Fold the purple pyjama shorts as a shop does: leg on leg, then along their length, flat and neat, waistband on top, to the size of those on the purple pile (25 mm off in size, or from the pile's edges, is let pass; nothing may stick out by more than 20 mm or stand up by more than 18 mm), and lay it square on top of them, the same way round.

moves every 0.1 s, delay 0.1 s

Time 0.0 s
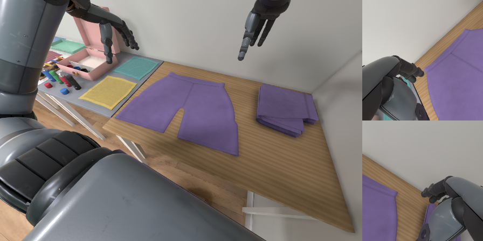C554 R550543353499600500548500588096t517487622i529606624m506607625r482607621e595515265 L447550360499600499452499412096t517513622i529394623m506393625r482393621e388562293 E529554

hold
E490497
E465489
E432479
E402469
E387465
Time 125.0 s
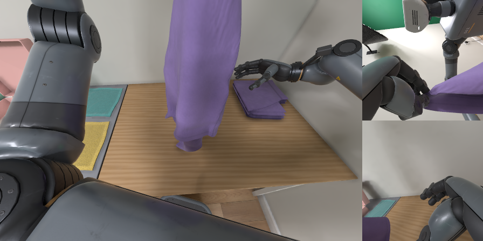C552 R559565353412542479477500597090t517493623i528600625m506600624r483600621e624552251 L507470319581557512486500599000t518454620i525440625m506443625r487449621e442521322 E514552

hold
hold
R499495501505497498500
R497490502510493495500e497498509
R496489503512492494500
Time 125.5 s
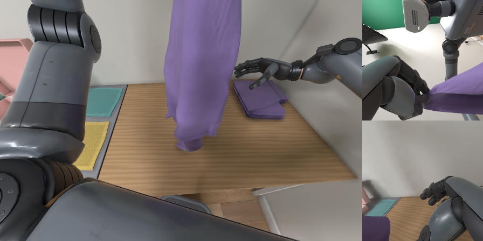C552 R559564353413545479474495596090t517493623i528600625m506600624r483600621e623552252 L507470319581557512486500599000t518454620i525440625m506443625r487449621e442521322 E514552

R495489503512492495500
R496489502512492495500
R496489502512492494500 L500499499
R496488502512492494500
R496488502512492495500
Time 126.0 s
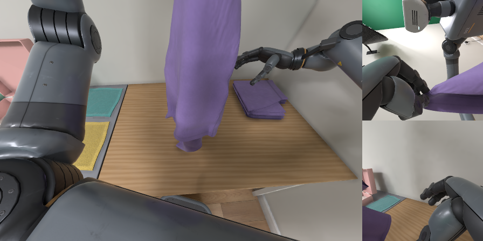C552 R557558355422559478458478588090t517493623i528600625m506600624r483600621e621552258 L507470319581557512486500599000t518454620i525440625m506443625r487449621e442521322 E514552

R496489502512492495500
R496489502512492495500
R496489502512492495500
R496490502511492494500
R496489501512492494500e495492510
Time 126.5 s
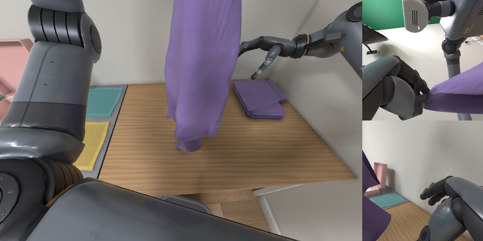C552 R555553356432571481443464574090t517493623i528600625m506600624r483600621e618552263 L507470319581557512486500599000t518454620i525440625m506443625r487449621e442521322 E514552

R496489501512492495500e495494509
R494490501510491494500e492496513
R492491501508489494500e489494517
R492492501507488493500
R492492501506488493500
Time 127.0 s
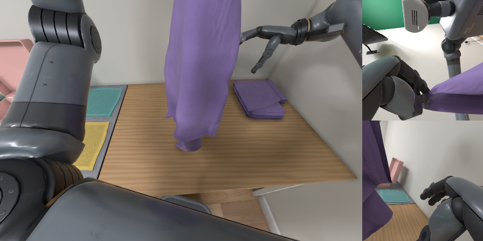C552 R553548357443581484427459554090t517493623i528600625m506600624r483600621e614549270 L507470319581557512486500599000t518454620i525440625m506443625r487449621e442521322 E514552

R492492500507489493500
R492492500507489493500
R492492500507488493500
R492492500507488493500
R492492500507489493500
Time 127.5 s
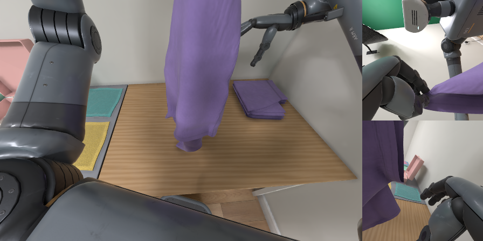C552 R549544357458589485412464530090t517493623i528600625m506600624r483600621e606544279 L507470319581557512486500599000t518454620i525440625m506443625r487449621e442521323 E514552

R491492500507488493500
R492492499507488493500
R492492499507489494500
R492492500507488494500
R492492500507488493500
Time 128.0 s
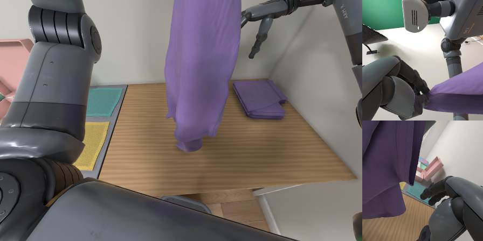C552 R545540357472595489404472505090t517493623i528600625m506600624r483600621e599539286 L507470319581557512486500599000t518454620i525440625m506443625r487449621e442521322 E514552

R491492500508489493500
R492493500507490493500
R495495499504493496500
R499498499
hold
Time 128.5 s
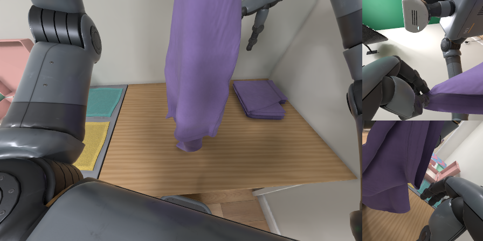C552 R542537358483598496403483486090t517493623i528600625m506600624r483600621e591533290 L506470319581557512486500599000t518454620i525440625m506443625r487449621e442521322 E514552

hold
hold
hold
hold
hold
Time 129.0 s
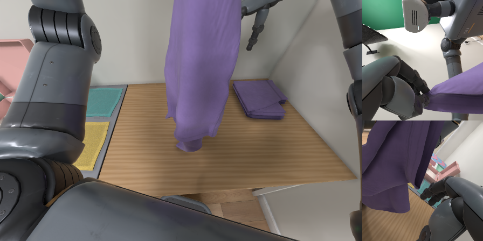C552 R542537358483598496403482486090t517493623i528600625m506600624r483600621e591533290 L507470319581557512486500599000t518454620i525440625m506443625r487449621e442521322 E514552

hold
hold
hold
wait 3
R493499501494503499500t500501500m500499500
R487499502489507499500i500499500r500499500
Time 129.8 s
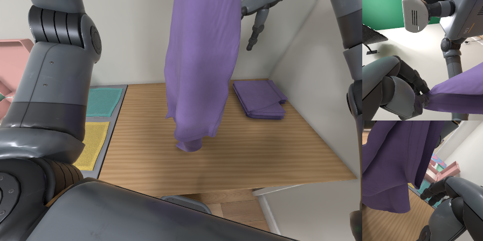C552 R542537358483598496403482486090t517493623i528600625m506600624r483600621e591533290 L507470319581557512486500599000t518454620i525440625m506443625r487449621e442521322 E514552

R484499503487508498500
R484499503486508498500t500502500r500498500
R485499503486508499500i500499500m500499500
R486499502486508499500
R486499502486508499500i500499500m500498500r500499500
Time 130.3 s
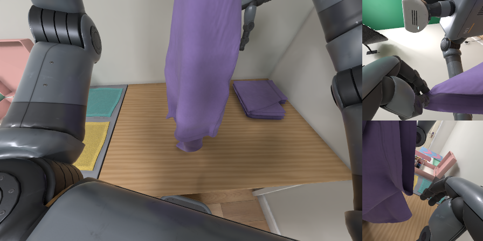C552 R534537359484595474401484504086t517496623i528598625m506599624r483598621e582530294 L507470319581557512486500599000t518454620i525440625m506443625r487449621e442521322 E514552

R485499503487509499500t500501500i500498500m500498500r500499500
R485500503487509498500i500499500r500499500
R485500502487508498500t500502500r500498500
R485499502486508499500t500501500i500499500m500499500
R486499502486508499500t500502500i500499500
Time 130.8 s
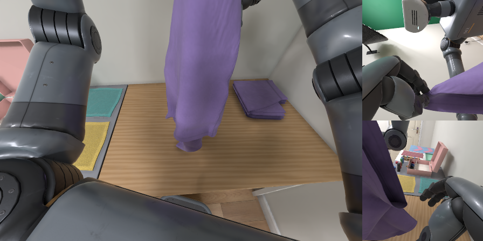C552 R526536359481586453403491523083t517497623i528596625m506597624r483597621e573527297 L507470319581557512486500599000t518454620i525440625m506443625r487449621e442521322 E514552

R486500502487508499500t500501500i500499500m500498500r500499500e478491503
R486500502487508499500t500501500i500498500m500498500r500498500e479492501
R490500499489509501500m500498500e507505501
R494503495490509504500t500501500i500498500m500498500r500498500e534518498
R498505492491509506500
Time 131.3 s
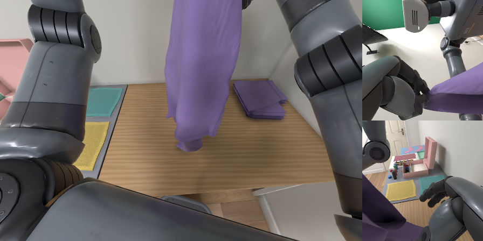C552 R519535359473573437408500539079t517499623i528594625m506595624r483594621e566525298 L506470319581557512486500599000t518454620i525440625m506443625r487449621e442521322 E514552

R498504491491508506500t500502500i500498500m500498500r500498500
R496504491491508506500t500505500i500498500
R494504491491508505500t500502500i500498500m500498500r500498500
R494504492491509505500
R496504493492508505500
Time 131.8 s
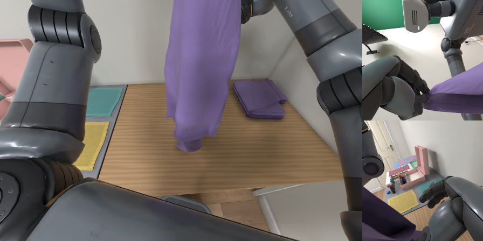C552 R516537355456558431415499553073t517503623i528591625m506592624r483592621e583536294 L507470319581557512486500599000t518454620i525440625m506443625r487449621e442521322 E514552

R499502495495505504500
hold
hold
hold
hold
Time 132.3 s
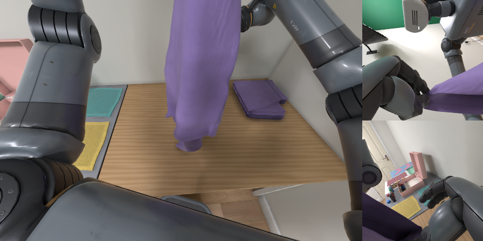C552 R514538353448550431420500560072t517502623i528591625m506592624r483591621e589540292 L507470319581557512486500599000t518454620i525440625m506443625r487449621e442521322 E514552

hold
hold
hold
hold
hold
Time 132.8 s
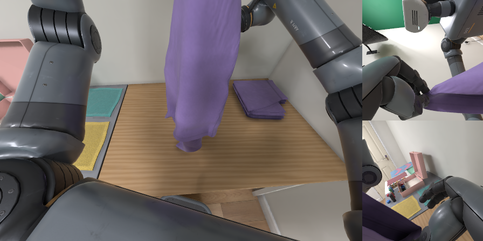C552 R514538353448550431420500560072t517502623i528591625m506592624r483591621e589540292 L507470319581557512486500599000t518454620i525440625m506443625r487449621e442521322 E514552

hold
hold
hold
hold
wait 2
R504500496t500497500i500503500m500503500r500503500
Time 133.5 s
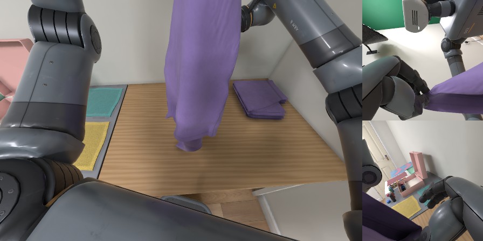C552 R514538353448550431420500560072t517502623i528591625m506592624r483591621e589540292 L507470319581557512486500599000t518454620i525440625m506443625r487449621e442521322 E514552

R507500494t500498500i500502500m500502500r500502500
R505500494t500494500i501506500m500506500r499506500
R501502495
R494506492e507501496
R489509487
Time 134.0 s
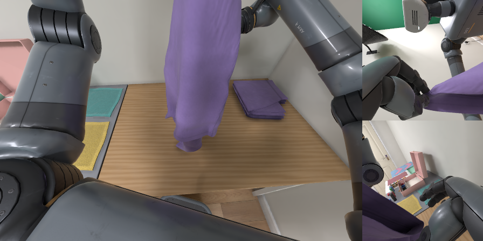C552 R516539351448550431420500560083t517497623i528596625m506597624r483597621e592541290 L507470319581557512486500599000t518454620i525440625m506443625r487449621e442521322 E514552

R488511484
R490511484
R493506490
R498502497
hold
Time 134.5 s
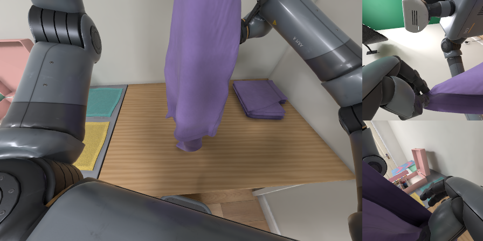C552 R511544344448550431420500560085t517496623i528597625m506598624r483598621e597544287 L507470319581557512486500599000t518454620i525440625m506443625r487449621e442521323 E514552

hold
hold
hold
hold
hold
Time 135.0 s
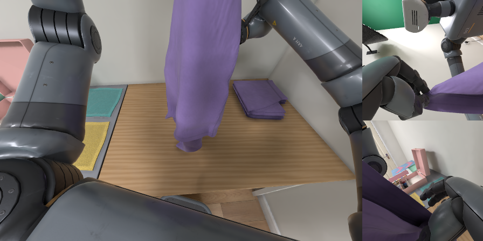C552 R511544344448550431420500560085t517496623i528597625m506598624r483598621e597544287 L507470319581557512486500599000t518454620i525440625m506443625r487449621e442521322 E514552

R498500501t500507500i499495500m500494500r500495500
R497500502t500512500i499489500m500488500r501489500
R497499502t500513500i499488500m500488500r501488500
R498499501t500512500i499489500m500488500r501488500
Rt500512500i499489500m500488500r501488500
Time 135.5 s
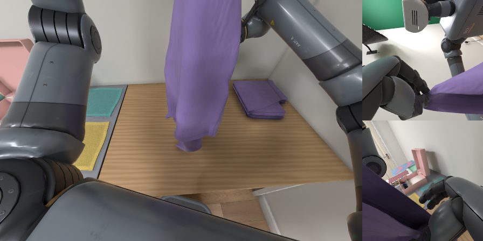C552 R510544345448550430420500560065t517506623i527588625m506588624r484588621e596544288 L507470319581557512486500599000t518454620i525440625m506443625r487449621e442521322 E514552

R500500500t500511500i499489500m500488500r501488500
Rt500503500i500495500m500495500r500495500
Rt500502500i500495500m500495500r500495500
Rt500502500i499494500m500495500r500495500
Rt500503500
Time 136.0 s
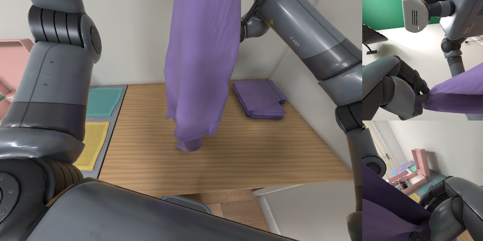C552 R510544345448550431420500560041t517517624i526575625m506574624r485575621e596544288 L507470319581557512486500599000t518454620i525440625m506443625r487449621e442521322 E514552

Rt500504500i499494500m500495500r500495500
Rt500504500i499494500m500495500r500495500
Rt500504500i499494500m500495500r500495500
Rt500505500i499494500m500495500r500494500
Rt500505500i499494500m500495500r500494500
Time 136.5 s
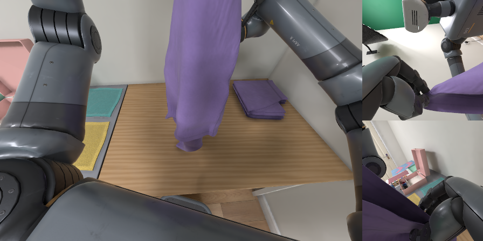C552 R510544345448550431420500560027t517523624i525565625m506566625r486566621e596544288 L507470319581557512486500599000t518454620i525440625m506443625r487449621e442521322 E514552

Rt500505500i499494500m500495500r500494500
Rt500505500i499493500m500495500r501494500
Rt499505500i499493500m500495500r501494500
Rt499505500i499493499m500495500r501494500
Rt500506500i499493499m500495500r501494500
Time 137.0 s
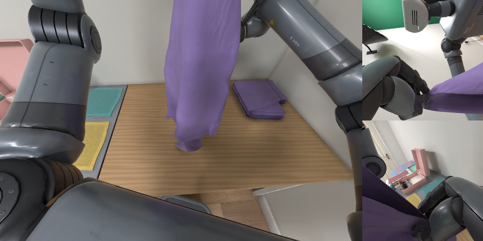C552 R510544345448550431420500560011t517530624i524556625m506559625r487557621e596544288 L507470319581557512486500599000t518454620i525440625m506443625r487449621e442521322 E514552

Rt500506500i499494499m500495500r501494500
Rt500506500m500495500r501494499
Rt500507500m500494500
Rt500508499m500494499
Rt501509498i500495499m500498499r500499500
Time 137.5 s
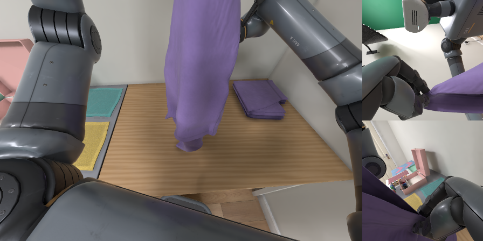C552 R510544345448550431420500560000t516534625i524551625m506552625r487548621e596544288 L507470319581557512486500599000t518454620i525440625m506443625r487449621e442521322 E514552

Rt502520494i499489496m500494497
Rt504529489i499483493m500492496
Rt504532486i499482492m500490495
hold
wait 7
R505498498501502498500 L493498498
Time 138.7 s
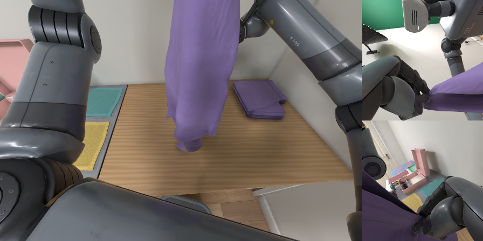C552 R510544345448550431420500560000t515537625i524549625m506551625r487547621e596544288 L507470319581557512486500599000t518454620i525440625m506443625r487449621e442521322 E514552

R510496496502505495500 L487498497
R512495495503506494500 L485498496500501499500
R512495494503506495500 L485498496
R512495495502506495500 L484499498500501499500
R512495495502505495500 L485499499500501499500
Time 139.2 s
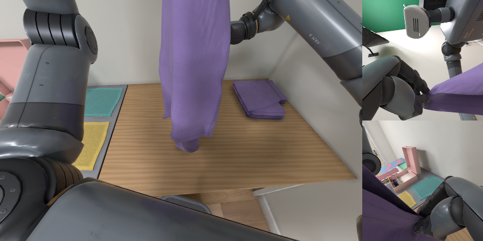C552 R515542343446557438426504567000t515537625i524549625m506551625r487547621e602541284 L500470318582556511487500599000t518454620i525440625m506443625r487449621e439522322 E514552

R512494495503505495500e512489487 L485499498
R512493494503506495500e512487486 L485500497500502500500
R512492494502506495500 L485501497
R511491494502506495500 L486501498500501499500
R511492494503505495500 L486501499500501499500
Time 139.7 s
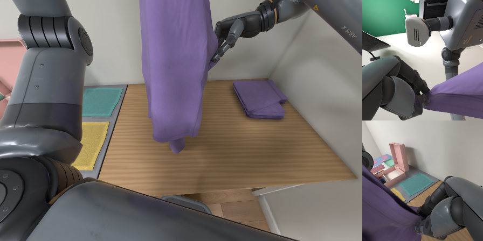C552 R522538341446565446434507575000t515537624i524550625m506551625r487547621e608535276 L492470317583555509489500599000t518454620i525440625m506443625r487449621e436523322 E514552

R511492494503505495500 L485502498
R511490494502506495500 L486503498500501500500
R510490493502506495500 L487503498500501499500e490505499
R510490493503506495500 L486503499500501499500
R510490494503505495500 L486503499500502499500
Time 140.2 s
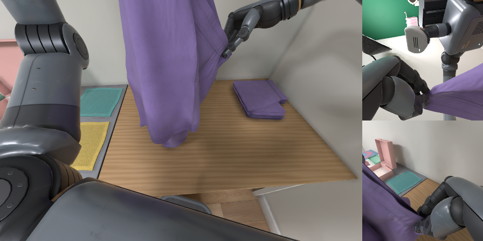C552 R528534338447572456444509582000t515537624i524550625m506551625r487547621e613530269 L484471316584554508490500600000t518454620i525440625m506443625r487449621e431526322 E514552

R510489494502505495500 L487504499
R510489493502506495500 L488505500
R509488492503506495500 L488505500500501500500
R509487492503505495500 L487505499
R508488493502505495500 L488506499500501499500
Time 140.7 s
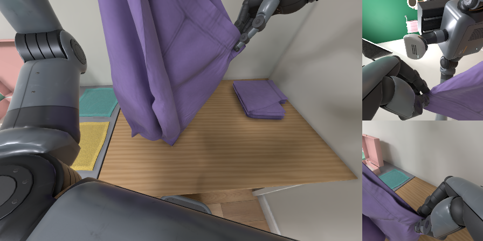C552 R533528335450579465454509588000t515537624i524550625m506551626r487547621e616525262 L477474316585553506493500600000t518454620i525440625m506443625r487449621e428530322 E514552

R508488493502506495500 L489506500500501499500
R508487493502506495500 L489506500
R507486492502506495500 L489507500500501500500
R507486492503505494500 L489507500500502499500
R506486492503505494500e500489490 L490508500
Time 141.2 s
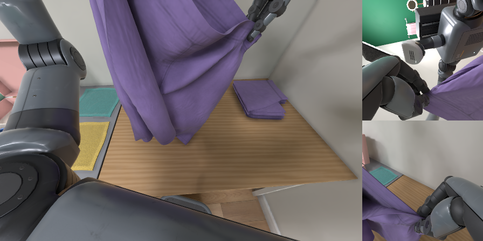C552 R538521331455585474465510593000t515537624i524550625m506551626r487547621e617520256 L471478316586551505494500600000t518454620i525440626m506443625r487449621e425534322 E514552

R506486492502506495500e499488490 L490508501500501499500
R506486492502506495500 L490508501e490508497
R505485492503505495500 L491508500500501500500e490506497
R504484492503505495500 L492508500500502500500e491506497
R504484491502506495500 L492508501500502499500e492509497
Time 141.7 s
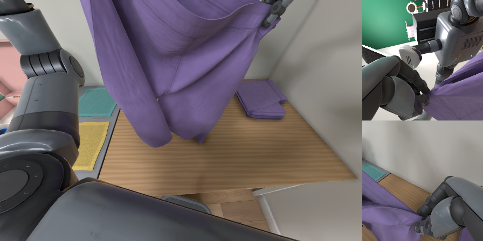C552 R541514327462591483476508597000t514537624i524550625m506551626r487547621e617515252 L467483317586550503496500600000t518454620i525440626m506443625r487449621e421539321 E514552

R504485491502506495500 L492509501e492509497
R503484492503506495500 L493509501e493509497
R503484492503506495500 L494509501501501500500e492509496
R503484491502505495500 L494509501501501499500e490509495
R502484491502505495500 L494510501500501499500e492509496
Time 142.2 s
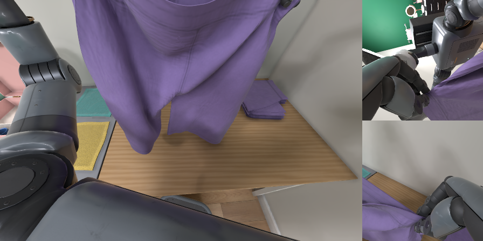C552 R543505323469595492487505599000t514537624i524550625m506551626r487547621e615510249 L463488317587549502498500600000t518454620i525440626m506443625r487449621e417544319 E514552

R501483492502506495500 L494510501e494509497
R500483492502506495500 L495510502500502500500e495509497
R500483492503505495500t506530487 L496510502e494510496
R501485492502505495500 L496510501500501499500e495509497
R501490495 L497505501e497505498
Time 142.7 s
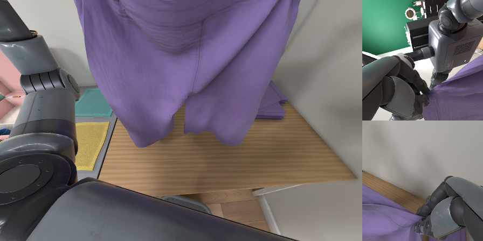C552 R543496319478597499498501600000t514537624i524550625m506551626r487547621e612505249 L461494318588547500500500600000t518454620i525440626m506443625r487449621e413549317 E514552

R501496498500501499500
L499500500
hold
hold
hold
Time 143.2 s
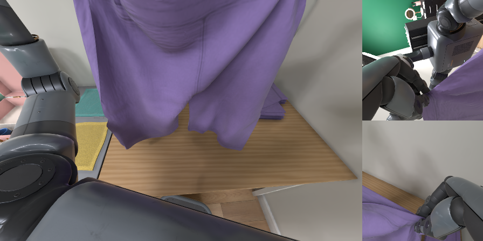C552 R543495318480598500500500600000t514537624i524550625m506551626r487547621e611504250 L461495318588547500500500600000t518454620i525440626m506443625r487449621e412551317 E514552

hold
hold
L499499500
hold
hold
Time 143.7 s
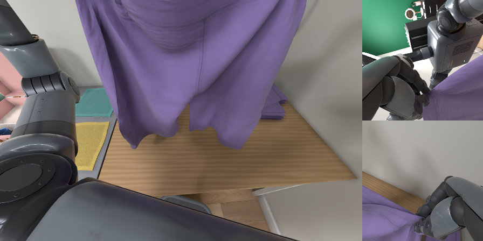C552 R543495318480598500500500600000t514537624i524550625m506551626r487547621e611504250 L461495318588547500500500600000t518454620i525440626m506443625r487449621e412551317 E514552

hold
hold
hold
hold
hold
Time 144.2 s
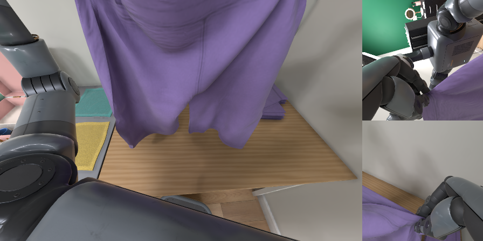C552 R543495318480598500500500600000t514537624i524550625m506551626r487547621e611504250 L461495318588547500500500600000t518454620i525440626m506443625r487449621e412551317 E514552

hold
hold
hold
hold
hold
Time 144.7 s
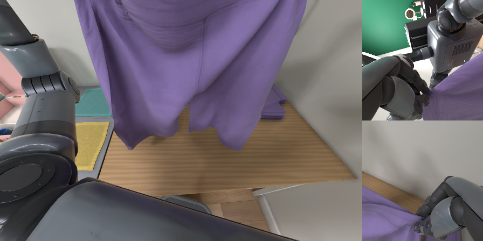C552 R543495318480598500500500600000t514537624i524550625m506551626r487547621e611504250 L461495318588547500500500600000t518454620i525440626m506443625r487449621e412551317 E514552

hold
hold
hold
hold
hold
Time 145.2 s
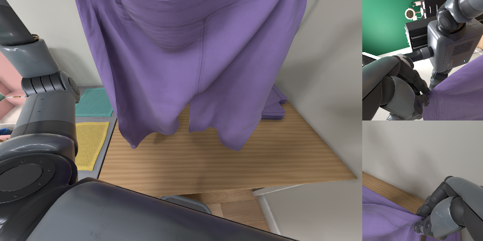C552 R543495318480598500500500600000t514537624i524550625m506551626r487547621e611504250 L461495318588547500500500600000t518454620i525440626m506443625r487449621e412551317 E514552

hold
hold
hold
hold
hold
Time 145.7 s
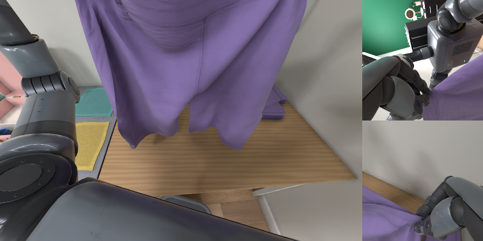C552 R543495318480598500500500600000t514537624i524550625m506551626r487547621e611504250 L461495318588547500500500600000t518454620i525440626m506443625r487449621e412551317 E514552

hold
hold
hold
hold
hold
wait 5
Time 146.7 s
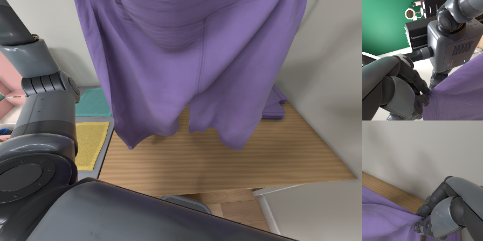C552 R543495318480598500500500600000t514537624i524550625m506551626r487547621e611504250 L461495318588547500500500600000t518454620i525440626m506443625r487449621e412551317 E514552

hold
hold
hold
hold
hold
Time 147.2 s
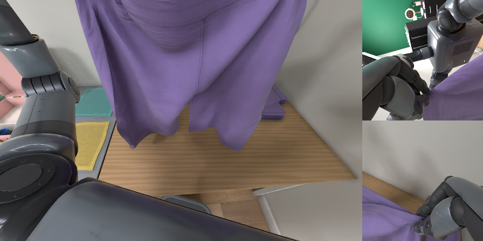C552 R543495318480598500500500600000t514537624i524550625m506551626r487547621e611504250 L461495318588547500500500600000t518454620i525440626m506443625r487449621e412551317 E514552

hold
hold
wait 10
R500500493 L499500493
R500500486 L499500485
R500500482 L500500482
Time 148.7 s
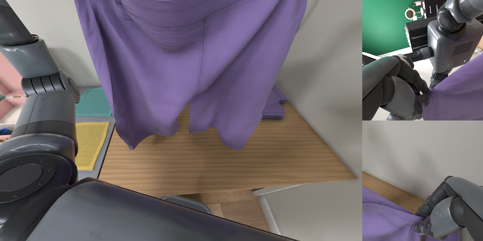C552 R543495317480598500500500600000t514537624i524550625m506551626r487547621e611504249 L461496317588547500500500600000t518454620i525440626m506443625r487449621e412551316 E514552

R499500481 L500500481
R499502481 L500502481
R500503481 L500503481
R500503480 L499503480
R500502479 L499502479e493504495
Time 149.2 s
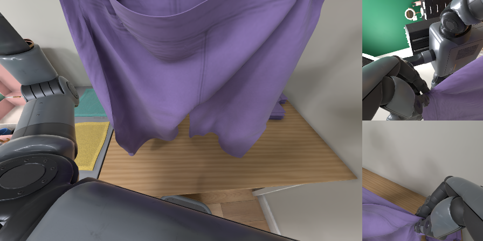C552 R542496307480598500500500600000t514537624i524550625m506551626r487547621e614505243 L461497307588547500500500600000t518454620i525440626m506443625r487449621e410554315 E514552

R500503478 L499503479e493504495
R500504479 L499505479e500506499
R500505480 L500506480e507510503
R500506480 L500506480e512509506
R500507481 L499507481500501501500e513509506
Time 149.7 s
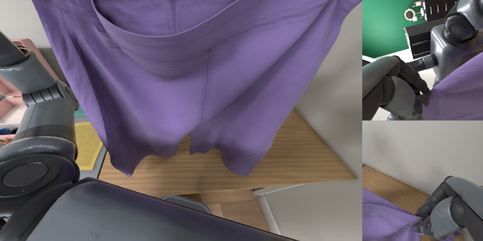C552 R542498296480598500501500600000t514537624i524550625m506551626r487547621e616506235 L461499297588547500500500600000t518454620i525440626m506443625r487449621e409558314 E514552

R500507482 L499507482e512509505
R500508482 L499508482e512510505
R500510482 L499509483e513510505
R500512482 L500512483e516512505
R500515484 L500515484e519515505
